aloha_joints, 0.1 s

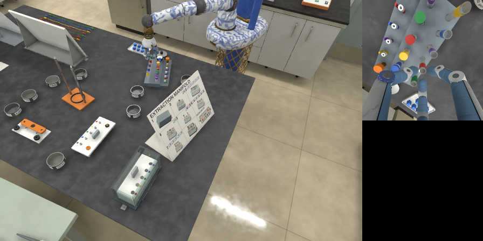R joints -6 73 -51 41 49 79 21, 694 -108 926, 0 0 -100, 69 -72 0, 22, tips 0 -19 146, 16 10 146, -16 9 146. Torso joints 577. Base. Camera 1487 994 1924, -45 -44 -78, -73 68 4
[-0.102, 1.278, -0.882, 0.716, 0.847, 1.387, 0.366, 0.16, 0.000, -0.019, 0.146, 0.016, 0.010, 0.146, -0.016, 0.009, 0.146, 0.577, 0.000, 0.000, 0.000]

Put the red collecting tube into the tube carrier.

[-0.105, 1.294, -0.873, 0.727, 0.850, 1.358, 0.362, 0.16, 0.000, -0.020, 0.146, 0.016, 0.010, 0.146, -0.016, 0.009, 0.146, 0.577, 0.000, 0.000, 0.000]
